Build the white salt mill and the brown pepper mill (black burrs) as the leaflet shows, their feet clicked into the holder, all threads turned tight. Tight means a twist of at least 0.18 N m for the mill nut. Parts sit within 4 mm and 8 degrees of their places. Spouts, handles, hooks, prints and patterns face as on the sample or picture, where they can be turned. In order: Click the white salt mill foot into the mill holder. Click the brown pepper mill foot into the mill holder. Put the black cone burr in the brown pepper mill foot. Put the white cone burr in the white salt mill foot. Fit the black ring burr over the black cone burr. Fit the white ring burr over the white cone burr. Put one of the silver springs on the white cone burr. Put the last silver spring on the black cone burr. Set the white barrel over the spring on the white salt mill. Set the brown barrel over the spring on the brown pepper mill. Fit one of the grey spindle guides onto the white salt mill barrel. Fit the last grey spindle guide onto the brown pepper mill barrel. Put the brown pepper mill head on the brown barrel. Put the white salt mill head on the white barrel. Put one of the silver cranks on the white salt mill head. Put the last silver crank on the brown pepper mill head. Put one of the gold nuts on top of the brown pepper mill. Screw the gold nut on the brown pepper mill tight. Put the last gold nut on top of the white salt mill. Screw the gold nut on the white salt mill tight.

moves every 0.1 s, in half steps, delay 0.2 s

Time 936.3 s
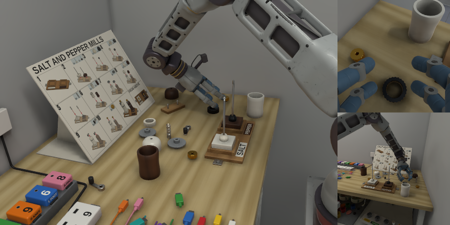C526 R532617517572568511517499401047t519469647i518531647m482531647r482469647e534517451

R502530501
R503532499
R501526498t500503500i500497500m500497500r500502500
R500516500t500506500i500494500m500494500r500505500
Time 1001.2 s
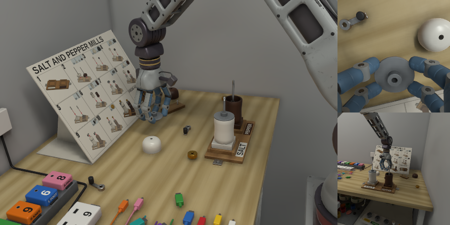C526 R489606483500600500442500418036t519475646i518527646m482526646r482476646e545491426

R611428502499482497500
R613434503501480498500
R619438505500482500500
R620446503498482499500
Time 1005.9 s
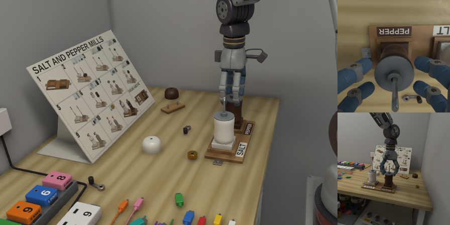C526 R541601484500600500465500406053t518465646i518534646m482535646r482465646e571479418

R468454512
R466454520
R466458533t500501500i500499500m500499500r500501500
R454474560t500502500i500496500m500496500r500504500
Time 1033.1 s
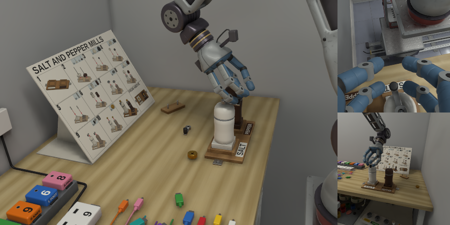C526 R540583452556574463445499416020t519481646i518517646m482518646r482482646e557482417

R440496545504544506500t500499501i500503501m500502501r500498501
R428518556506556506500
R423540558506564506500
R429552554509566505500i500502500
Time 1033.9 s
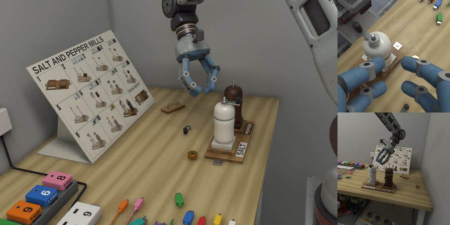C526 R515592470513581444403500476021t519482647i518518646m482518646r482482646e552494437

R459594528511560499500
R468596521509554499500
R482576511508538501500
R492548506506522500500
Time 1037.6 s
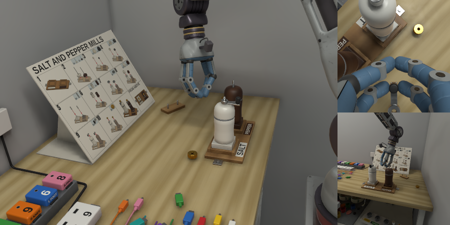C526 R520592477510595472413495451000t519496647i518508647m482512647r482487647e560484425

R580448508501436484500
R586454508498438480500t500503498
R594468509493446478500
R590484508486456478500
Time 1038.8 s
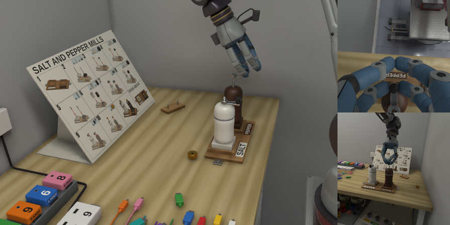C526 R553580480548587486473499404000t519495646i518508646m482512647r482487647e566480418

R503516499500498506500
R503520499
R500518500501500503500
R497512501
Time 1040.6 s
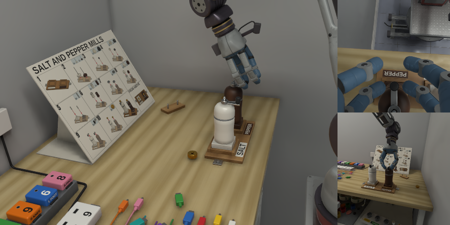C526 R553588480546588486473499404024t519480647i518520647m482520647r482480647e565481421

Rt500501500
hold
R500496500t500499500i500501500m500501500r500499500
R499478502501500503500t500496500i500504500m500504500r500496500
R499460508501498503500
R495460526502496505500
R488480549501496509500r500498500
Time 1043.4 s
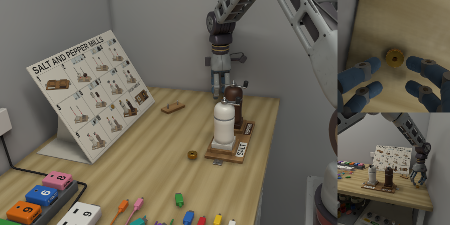C526 R539624537500600500499500400032t519476647i518524647m482524647r482476647e563511461

R500508500t500509500i500491500m500491500r500509500
Rt500510500i500489500m500489500r500511500
Rt499500500i500498500m500494500r500506500
Rt500499499i500500499m500495499r500506499
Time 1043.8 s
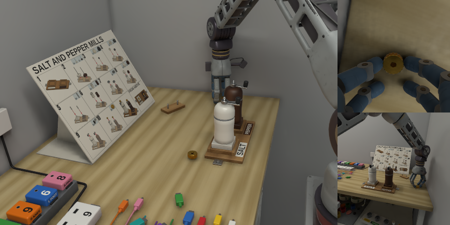C526 R539626537500600500499500400022t519482647i518519647m482518647r482482647e563512462

Rt500507497i500490496m500494497r500506497
Rt500514495i500483494m500487494r500513494
Rt500518494i500477491m500482491r500517492
Rm500486493
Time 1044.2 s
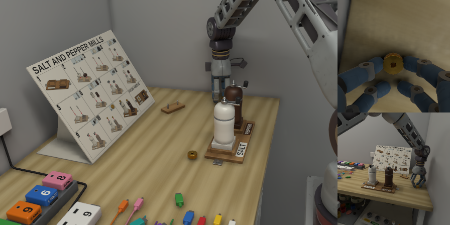C526 R539626537500600500499500400020t519482647i518518647m482510645r482490645e563512462

Rm500489494r500511494
Rt500515494
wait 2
R500482500
R499460496500502500500
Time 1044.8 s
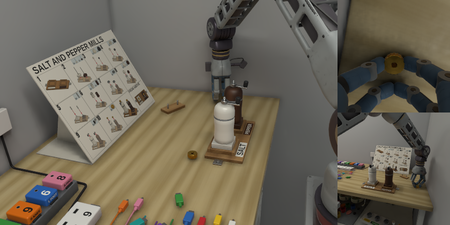C526 R539626537500600500499500400019t519484647i518518647m482505643r482494643e563512462

R500426477500506500500
R497406453498512499500
R497394429500516500500
R496400414498520499500
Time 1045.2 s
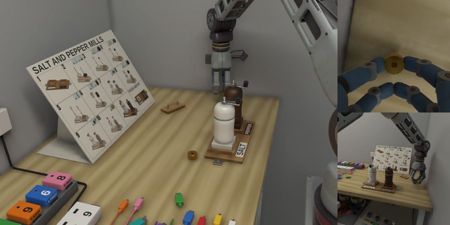C526 R539613533500600500495500400019t519484647i518518647m482505643r482494643e565504455

R496406401498522499500
R496412395498522499500
R496418389500522500500
R495428386500520500500
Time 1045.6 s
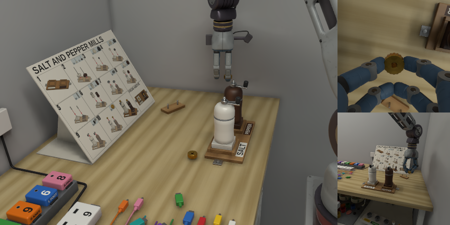C526 R538594514500600500481500402019t519484647i518518647m482505643r482494643e568488435

R496444387498518499500
R496460395498516499500
R497488423498510499500
R498510455498506499500
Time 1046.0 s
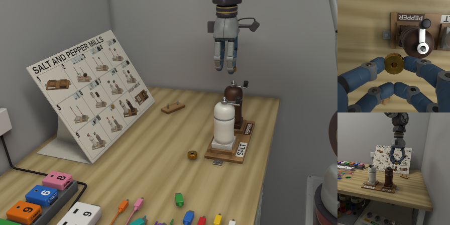C526 R537582491500600500468500405019t519484647i518518647m482505643r482494643e573477414

R499516483
hold
hold
hold
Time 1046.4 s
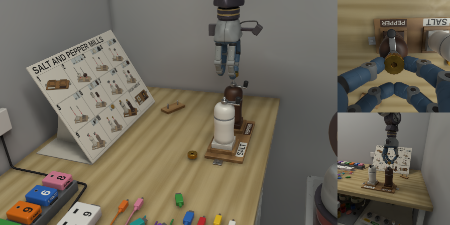C526 R537583485500600500465500406019t519484647i518518647m482505643r482494643e574476411

R499508502499500502500
R499516502
R501520503
R500518500
R500512500
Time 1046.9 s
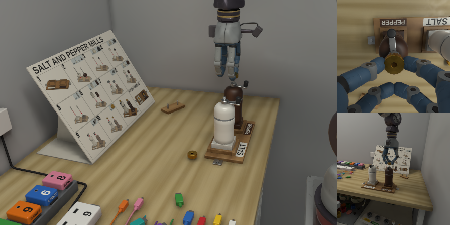C526 R537586485500600499465499406019t519484647i518518647m482505643r482494643e573476412

hold
hold
Rt500514495i499479492m500490496r500509496
Rt500506498i500490497m500496498r500504498
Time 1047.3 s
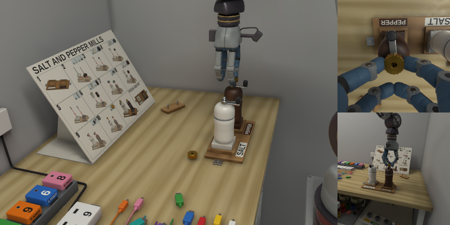C526 R537588485500600499465499406019t519484647i518518647m482505643r482494643e573477413

Rt500499500i500500501m500501500r500500501
Ri500501500r500499500
hold
Rt500500499i500501499m500500499r500499499
Rt500498500i500502500m500501500r500498500
Rt500494500i500505500m500507501r500493501
Rt500494500i500505499m500512502r500489502
Rt500497499i500502499m500512502r500489502
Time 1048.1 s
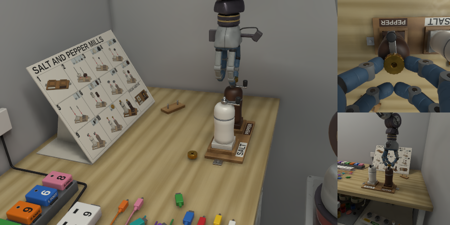C526 R537588485500600499465499406026t519480647i518522647m482508644r482491644e573477413

Rm500509502r500491502
Rt500501500i500498500m500506501
Rm500503501
R515502505
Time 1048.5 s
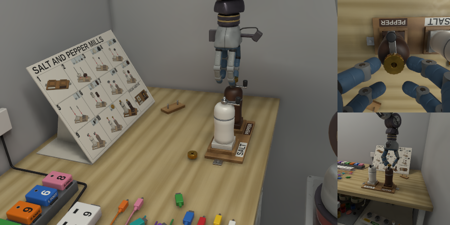C526 R537588485500600499465499406032t519477646i518524646m482520646r482479646e573477413

R534506512r500499500
R523506514m500501500
R490504511
R465500516
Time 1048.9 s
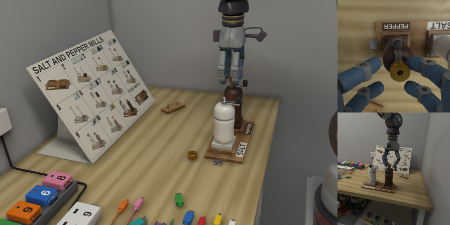C526 R541588487499600499465499406033t519477647i518525647m482522646r482478646e574477413

R459500528i500495499
R462500506i500491498
R468500464i500489498
R490498448
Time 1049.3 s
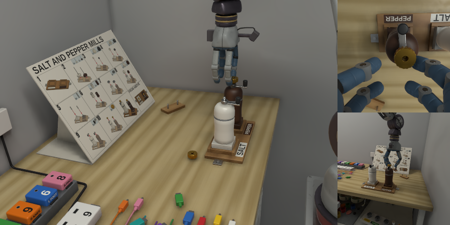C526 R534589490500600499465499406034t519477647i518526647m482523646r482478646e571478417

R519500469i500499500
R536500481500500500500i500502500
R541500472t501503499
R535500495t501507498
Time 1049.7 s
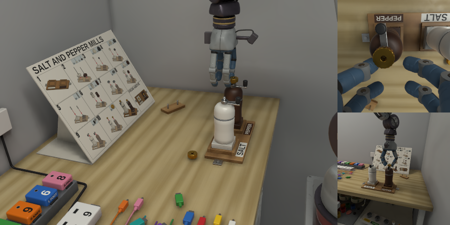C526 R536588483500600500465500406033t518472648i518521646m482523646r482478646e573476411

R532500536t500509498
R508502551
R481500531t500501500
R461500521t500499500
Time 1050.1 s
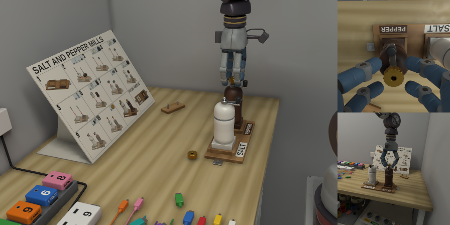C526 R542588487500600499465499406028t518479646i518522646m482523646r482478646e574476413

R461500529t500498501i500496500
R465500505i500492499
R469500462i500490498
R490498448i500493499
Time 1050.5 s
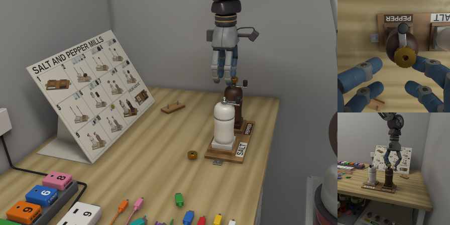C526 R534589490500600499465499406034t518477647i518527647m482523646r482478646e571478417

R519500469i500499500
R536500481
R541502472t501503499i500502500
R538500494t501507498
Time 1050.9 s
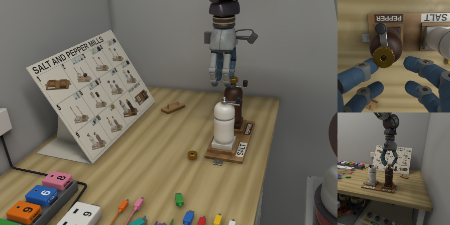C526 R537588482500600500466500406035t518471648i518521646m482523646r482478646e573476411

R532500536t501509497i500501500
R508502551
R480502533t500501500
R463500521t500499501
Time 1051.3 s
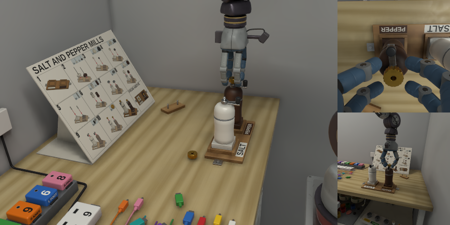C526 R541588487500600499465499406028t519479646i518522646m482523646r482478646e574476413

R459500528
R465500505i500492498
R469500462i500490498
R490498448
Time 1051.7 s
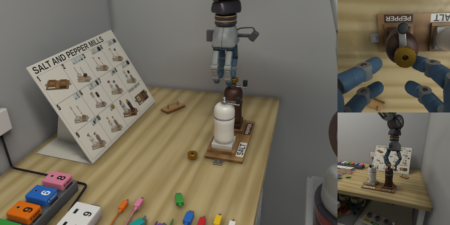C526 R534589490500600499465499406033t519478646i518526647m482523646r482478646e571478417

R520500467i500499500
R538500481
R541500472
R535500495
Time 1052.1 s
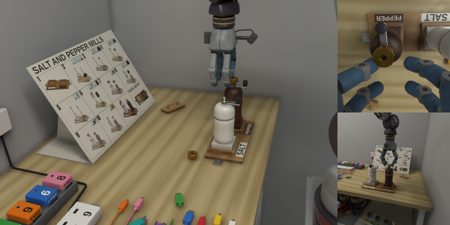C526 R536588483500600500466500406034t518472648i518521646m482523646r482478646e573476411

R532502536t500509498i500501500
R510502552
R481500531t500501499
R461500521t500498500
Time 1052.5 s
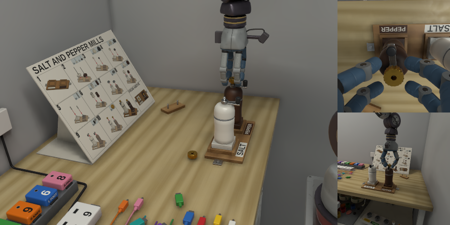C526 R542589487500600499465499406027t519479646i518522646m482523646r482478646e574477413

R459500528
R465500505i500492499
R469500462i500490498
R490498448i500493499
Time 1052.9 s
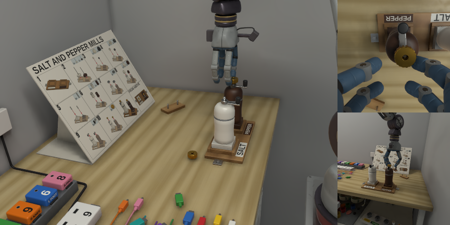C526 R533589489500600499465499406031t519477646i518524647m482523646r482478646e571478417

R520498467i500499500
R538500481
R541502472
R535502495t500507499i500501500
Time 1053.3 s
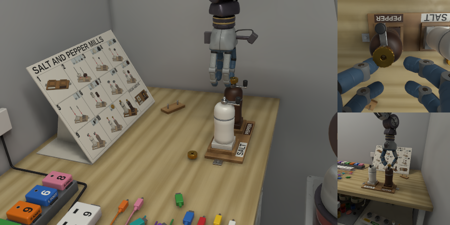C526 R536588483500600500466500406034t518472647i518521646m482523646r482478646e573476411

R532500536t500509499i500501500
R510502552
R481500531t500501500
R461500521t500499500
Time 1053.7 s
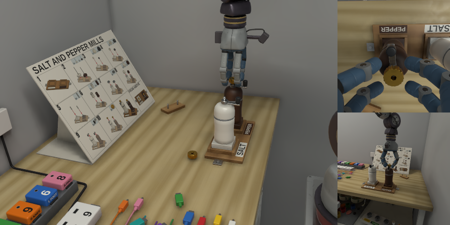C526 R542588487500600499465499406027t518479646i518522646m482523646r482478646e574476413

R459500528t500498500
R465500505i500493499
R469500462i500490498
R490498448
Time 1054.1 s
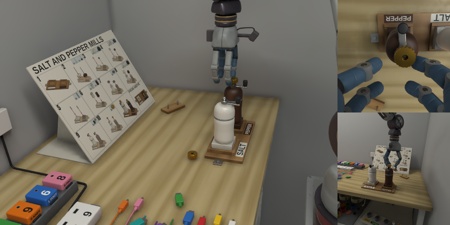C526 R533589489500600499465499406031t518478646i518525647m482523646r482478646e571478417

R519500469i500499500
R538500481
R541500472
R535500495t501507499
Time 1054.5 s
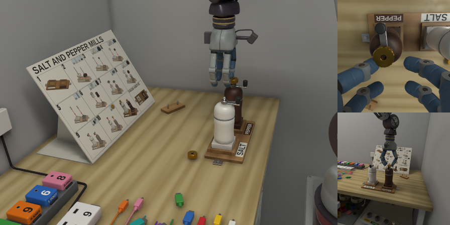C526 R536588483500600500466500406034t518472648i518521646m482523646r482478646e573476411

R532502536t501509498
R510502552t500507499
R481500531t500501500
R461500521t500499500
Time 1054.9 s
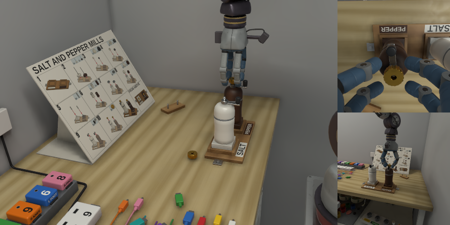C526 R542589487500600499465499406027t519479646i518522647m482523646r482478646e574476413

R459500528t500498500
R465500505t500498500i500492498
R469500462i500490498
R490498448
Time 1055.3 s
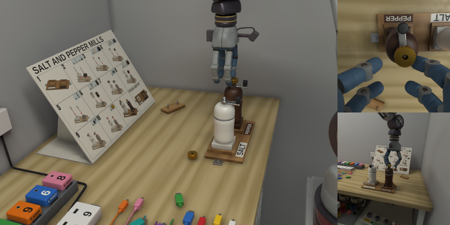C526 R534589490500600499465499406033t519478646i518526647m482523646r482478646e571478417

R519498469i500499500
R538500481i500501500
R541502472
R521500488t501507499
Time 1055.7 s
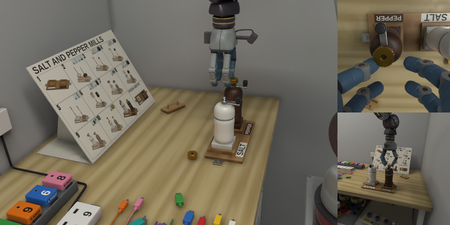C526 R536588483500600500466500406033t518472648i518521646m482523646r482478646e573476411

R496500524t500509498
R485502537t500509498
hold
hold
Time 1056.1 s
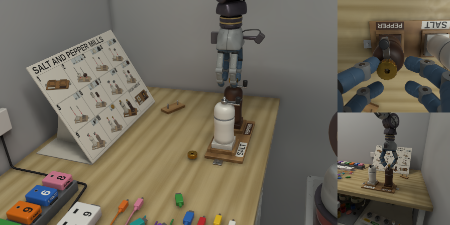C526 R537588485500600499465499406027t519479646i518522646m482523646r482478646e573476412

Rt500499500
R501500503
R514500507t500498500
R533500514
R523500514
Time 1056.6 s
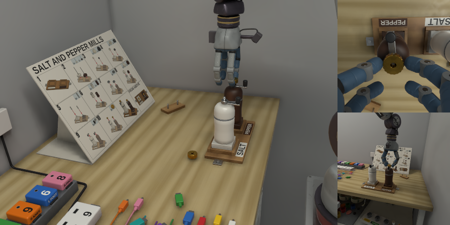C526 R538588486500600499465499406028t519479646i518522646m482523646r482478646e573477413

R490500511t500499501i500498500
R465500516
R459500528i500494499
R465500505i500491498
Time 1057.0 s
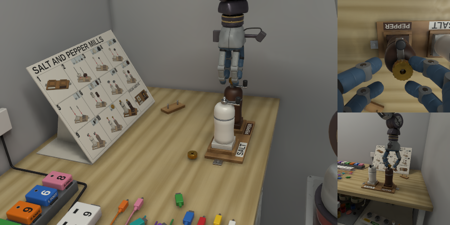C526 R538588488500600499465499406036t519477647i518529648m482523646r482478646e573477415

R468500464i500489498
R490498448
R517500468i500499500
R536500481i500502500
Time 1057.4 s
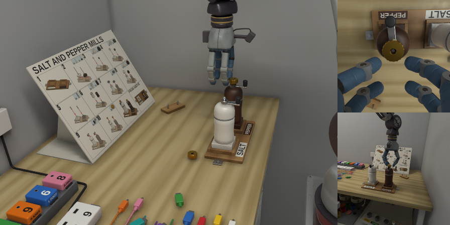C526 R532588484500600500465500406028t519477647i518520646m482523646r482478646e571477413

R541500474
R537500496t501507498
R532500536t500509497
R510502550t500506498
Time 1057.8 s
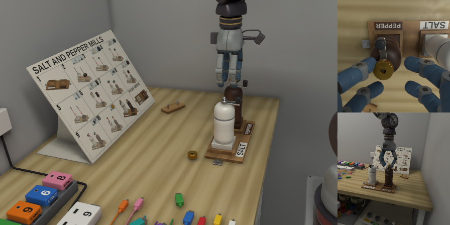C526 R540588481500600500466500406032t519474648i518522646m482523646r482478646e575475409

R481500531t500501500
R461500521t500499501
R459500528t500498501i500496500
R465500505i500492499
